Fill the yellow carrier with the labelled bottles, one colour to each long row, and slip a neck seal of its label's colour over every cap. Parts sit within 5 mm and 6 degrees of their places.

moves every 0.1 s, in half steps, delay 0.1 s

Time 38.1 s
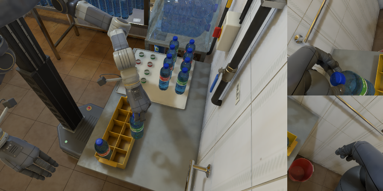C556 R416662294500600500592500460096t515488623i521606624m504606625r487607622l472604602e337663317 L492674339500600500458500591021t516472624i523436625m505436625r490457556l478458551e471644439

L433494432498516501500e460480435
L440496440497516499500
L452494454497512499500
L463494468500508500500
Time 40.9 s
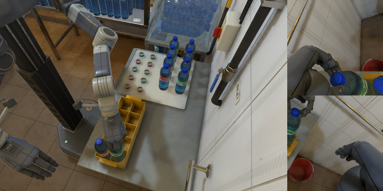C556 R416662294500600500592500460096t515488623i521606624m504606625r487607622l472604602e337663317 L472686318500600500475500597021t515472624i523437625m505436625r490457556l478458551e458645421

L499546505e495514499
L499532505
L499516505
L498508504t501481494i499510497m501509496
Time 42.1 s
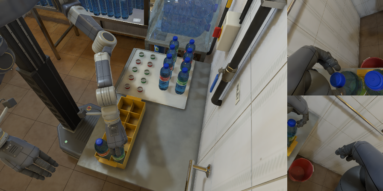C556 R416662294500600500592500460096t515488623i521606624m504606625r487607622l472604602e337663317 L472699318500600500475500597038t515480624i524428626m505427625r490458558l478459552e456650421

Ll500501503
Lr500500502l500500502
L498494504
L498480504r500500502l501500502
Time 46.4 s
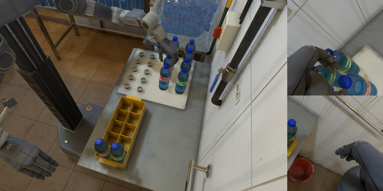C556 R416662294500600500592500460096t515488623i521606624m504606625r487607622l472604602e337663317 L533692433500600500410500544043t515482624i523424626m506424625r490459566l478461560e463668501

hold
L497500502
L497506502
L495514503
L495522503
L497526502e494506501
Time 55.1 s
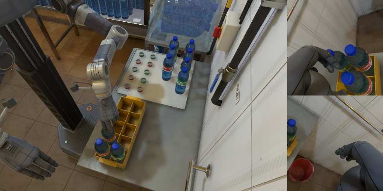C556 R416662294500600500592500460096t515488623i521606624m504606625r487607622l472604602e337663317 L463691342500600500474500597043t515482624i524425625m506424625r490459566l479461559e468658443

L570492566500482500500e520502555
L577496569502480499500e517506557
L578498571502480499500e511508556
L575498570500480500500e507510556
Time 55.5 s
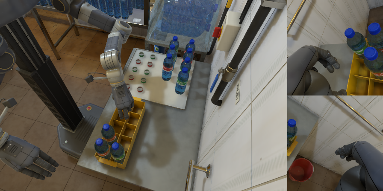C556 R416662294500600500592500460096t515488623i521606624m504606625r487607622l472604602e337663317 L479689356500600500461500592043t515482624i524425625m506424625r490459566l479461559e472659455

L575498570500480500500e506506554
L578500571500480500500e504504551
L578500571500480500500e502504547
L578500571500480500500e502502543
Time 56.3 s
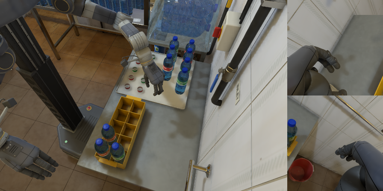C556 R416662294500600500592500460096t515488623i521606624m504606625r487607622l472604602e337663317 L514689387500600500434500575043t515482624i524425625m506424625r490459566l479461559e473661477

L578498571500480500500e500492528
L578498571499480498500e502492524
L577498569499480498500e502490520
L578498571500480500500e504486514
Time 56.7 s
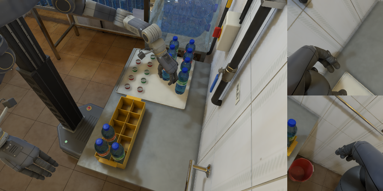C556 R416662294500600500592500460096t515488623i521606624m504606625r487607622l472604602e337663317 L532689402500600500423500564043t515482624i524425625m506424625r490459566l479461559e473660484

L578498571502480499500e506484510
L573500566501480497500e506486506
L565502560499482498500e505488501
L555502551500484500500e506486499
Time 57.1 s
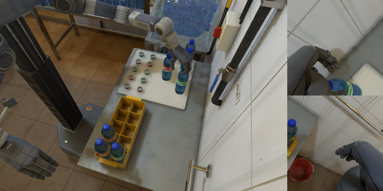C556 R416661294500600500592500460096t515488623i521606624m504606625r487607622l472604602e337663317 L549689417500600500414500552043t515482624i524425625m506424625r490459566l479461559e474657487

L545504541500488500500e507486496
L530508529499492498500
L518510519501494497500
hold
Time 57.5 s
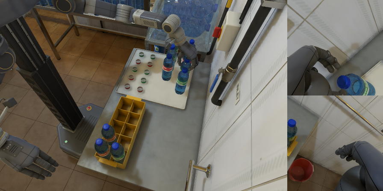C556 R416662294500600500592500460096t515488623i521606624m504606625r487607622l472604602e337663317 L558691425500600500410500544043t515482624i524425625m506424625r490459566l479461559e475655487

L499500503500500500500
hold
hold
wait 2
L498500501
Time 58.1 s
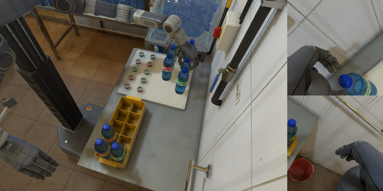C556 R416662294500600500592500460096t515488623i521606624m504606625r487607622l472604602e337663317 L558692425500600500410500544043t515482624i524425625m506424625r490459566l479461559e475655486

hold
hold
L498498501
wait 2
L497506502
L497514502
L497522502
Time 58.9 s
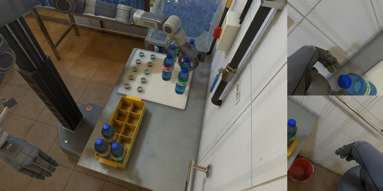C556 R416662294500600500592500460096t515488623i521606624m504606625r487607622l472604602e337663317 L558693425500600500410500544043t515482624i524425625m506424625r490459566l479461559e475655486

L498526501
L498524501
L497518502t500497500i500503500m500504500
L498510504t500488500i500512500m500512500
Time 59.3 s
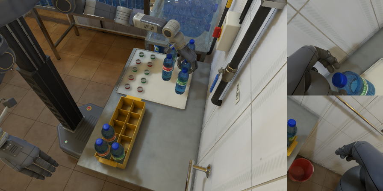C556 R416662294500600500592500460096t515488623i521606624m504606625r487607622l472604602e337663317 L558698425500600500410500544043t515482624i524425625m506424625r490459566l479461559e474657486

L499504503i500512500m500512500
Lt500489500
Lt500502500i499501500
Lt501485496i498508498m500507497r500500499l500500499
Lt504468487i497517494m499515493r500500497l500500497
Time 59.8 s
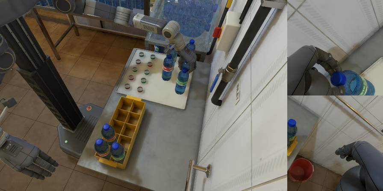C556 R416662294500600500592500460096t515488623i521606624m504606625r487607622l472604602e337663317 L558699425500600500410500544025t515475625i524434626m506435626r490459566l479461559e474658485

Lt506455477i497523490m499521489l501500497
Li497523490r500500497
L497492502t506459480i496524491m498521490r500500497l501499498
L497486502t504466485i496520493m497518492l501499498
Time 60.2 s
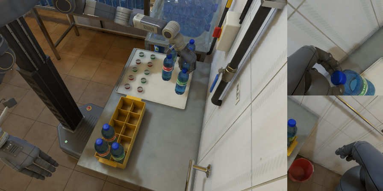C556 R416662294500600500592500460096t515488623i521606624m504606625r487607622l472604602e337663317 L558699425500600500410500544021t515471624i525435625m508436625r490459563l479461557e474658485

L498468501t504470489i497518494m500515494r500500497l500500498
L498448501t503469488i498519493m503513494l500500498
L492426498t502469487r499499497l500500498
L485414490500504500500t502470488i496518494l500499498e515462498
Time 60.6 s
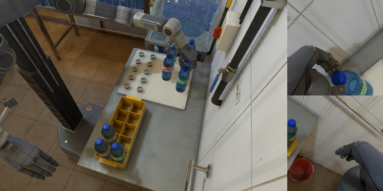C556 R416662294500600500592500460096t515488623i521606624m504606625r487607622l472604602e337663317 L558694425500600500410500544021t516472624i525435626m506437625r491459559l479460554e475656486

L472416475500508500500t502472489i496516494m499512494r500499498l500499498e516462495
L457428458500512500500t502473490i497516495m499512495r500499498e513470490
L443450441500514500500r500499499l500499499e507484484
L434472430500518500500t501472490r499499499e504496479
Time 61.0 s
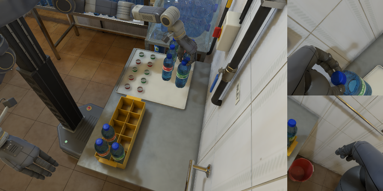C556 R416662294500600500592500460096t515488623i521606624m504606625r487607622l472604602e337663317 L553677419500600500413500549021t516472624i524435626m505437625r490458557l478459551e477650486

L429488425500520500500e502504476
L425494423500520500500e502506471
L425496423501520502500e502504467
L425496423499522503500t502473490r500499500e503500461
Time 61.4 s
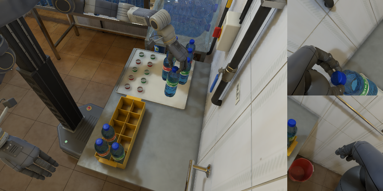C556 R416662294500600500592500460096t515488623i521606624m504606625r487607622l472604602e337663317 L538674402501600500420500561021t515472624i525435626m505437626r489458556l478458551e478650481

L425494423498520501500e502500460
L425496423500520500500e500500456
L425496423500522500500e500498452
L424494421498520501500e499496450
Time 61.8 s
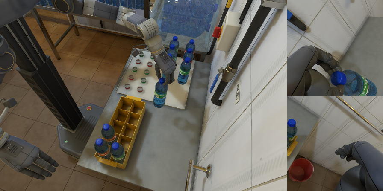C556 R416662294500600500592500460096t515488623i521606624m504606625r487607622l472604602e337663317 L522674384500600500431500572021t514472624i525435626m505437626r490457556l478458551e478651473

L425494423498520501500e497494446
L425494423500520500500e495490443
L425496423499520498500e493490440
L425496423497520499500e490488439
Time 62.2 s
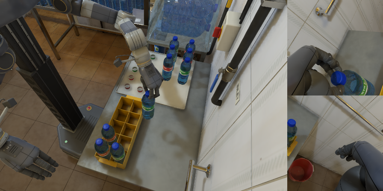C556 R416662294500600500592500460096t515488623i521606624m504606625r487607622l472604602e337663317 L506674366500600500443499582021t514472624i525435626m505437626r490457556l478458551e477649461

L428496424498520501500
L429494425500522500500
L432494431500520500500
L436494438498516501500
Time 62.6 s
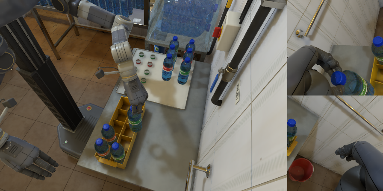C556 R416662294500600500592500460096t515488623i521606624m504606625r487607622l472604602e337663317 L490675348500600501457499590021t514472624i525435626m505437626r490457556l478458551e474647447

L449494451497512499500
L464494465499510498500t503473490i497517494
L477494481500508500500
L486494492
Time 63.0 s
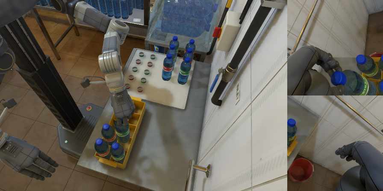C556 R416662294500600500592500460096t515488623i521606624m504606625r487607622l472604602e337663317 L479674336500600500467500594021t514472624i525435626m505437626r490457556l478458551e470645436

hold
hold
L499496503
hold
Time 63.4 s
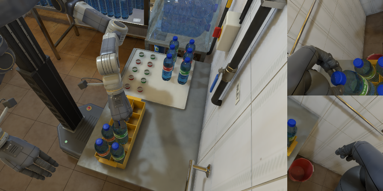C556 R416662294500600500592500460096t515488623i521606624m504606625r487607622l472604602e337663317 L477674334500600500469500595021t514472624i525435626m505437626r490457556l478458551e469645435

L498496504
L498498504
L499504505
L500514504e501502502
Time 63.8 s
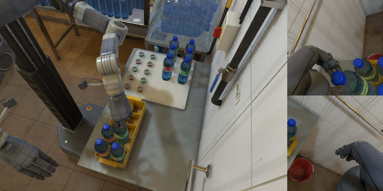C556 R416662294500600500592500460096t515488623i521606624m504606625r487607622l472604602e337663317 L477675334500600500469500595021t514472624i525435626m505437626r490457556l478458551e469645435

L502522503e499506503
L502536503e497514502
L499548503
L499558503
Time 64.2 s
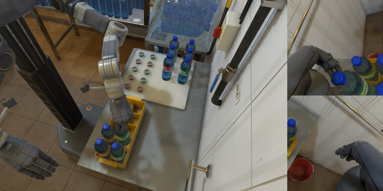C556 R416662294500600500592500460096t515488623i521606624m504606625r487607622l472604602e337663317 L478681334500600500469500595021t514472624i525435626m505437626r490457556l478458551e469647436

L499558503
L499552505
L498540504
L499524503
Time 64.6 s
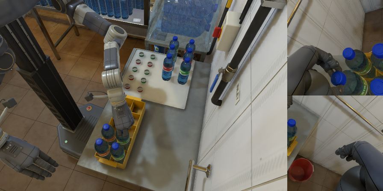C556 R416662294500600500592500460096t515488623i521606624m504606625r487607622l472604602e337663317 L478694334500600501469499595021t514472624i525435626m505437626r490457556l478458551e467654437

L498514504t503478493i497514495m500510495
L498506504t501491498i499506498m500504498
L498502504t500501500i500499500m500499500
Lt500501499i501498500m500498500
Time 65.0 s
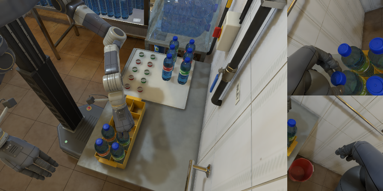C556 R416662294500600500592500460096t515488623i521606624m504606625r487607622l472604602e337663317 L478699334500600500469500595022t515473624i524435626m505437625r490457556l478458551e466656437

Lt500502499i500497500m500497500
Lt500503500i500496500m500496500
Lt500509500i499490500m500489500r500500503l500500502
Lt501509501r500502506l501502505
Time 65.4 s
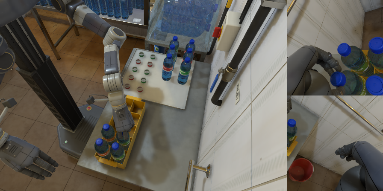C556 R416662294500600500592500460096t515488623i521606624m504606625r487607622l472604602e337663317 L478699334500600500469500595029t514477624i525432626m505433625r490457556l478458551e466656437

Li499495500m501494500r500501504l500501503
Lt501500500r500502505l501502505
L500498504r500501504
L500496504t500497500r500502503
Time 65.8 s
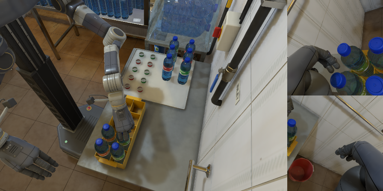C556 R416662294500600500592500460096t515488623i521606624m504606625r487607622l472604602e337663317 L478699334500600500469500595046t515485625i524424626m506424625r490459561l478460556e466656437

L499486503r500500502l500500502
L499472503r500500502
L500466507
L504464514500498500500e513480506
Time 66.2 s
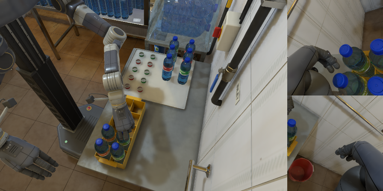C556 R416662294500600500592500460096t515488623i521606624m504606625r487607622l472604602e337663317 L478696334500600500469500595043t515482625i524424626m506424625r490460565l478461559e466655437

L515468533500492500500
L525476555500488500500
L537486576500484500500
L545492590500480500500
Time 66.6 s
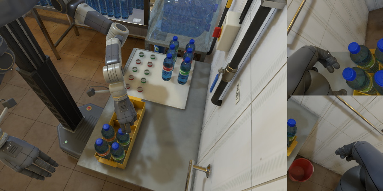C556 R416662294500600500592500460096t515488623i521606624m504606625r487607622l472604602e337663317 L481690341500600500464500593043t515482625i524424626m506424625r490460566l478461559e470654443

L548496595500478500500
L546498596500480500500e513516574
L546500596500480500500e508514574
L548500595502478499500e502514571
